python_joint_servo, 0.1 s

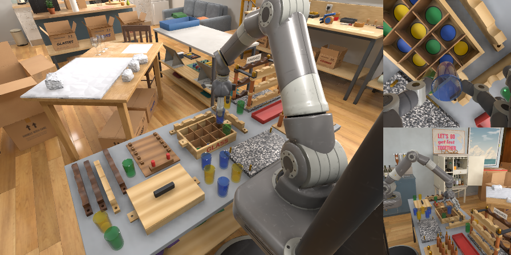R joints 24 37 7 94 -21 57 16, 619 -196 167, 2 -1 -100, 69 -72 2, 42, tips 0 -35 175, 30 98 175, 0 31 178, -30 95 177. Torso joints 796. Base. Camera -80 447 784, 66 -43 -62, -56 -82 -3
arm.servo_j([0.420, 0.642, 0.116, 1.638, -0.366, 0.991, 0.280])
arm.gripper.move(0.042)
arm.move_thumb(0.000, -0.035, 0.175)
arm.move_index(0.030, 0.098, 0.175)
arm.move_middle(0.000, 0.031, 0.178)
arm.move_ring(-0.030, 0.095, 0.177)
torso.move(0.796)
base.move(0.000, 0.000, 0.000)

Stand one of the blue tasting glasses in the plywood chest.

arm.servo_j([0.413, 0.659, 0.109, 1.645, -0.360, 0.953, 0.306])
arm.gripper.move(0.028)
arm.move_thumb(0.000, -0.020, 0.171)
arm.move_index(0.030, 0.098, 0.176)
arm.move_middle(0.000, 0.010, 0.171)
arm.move_ring(-0.030, 0.094, 0.177)
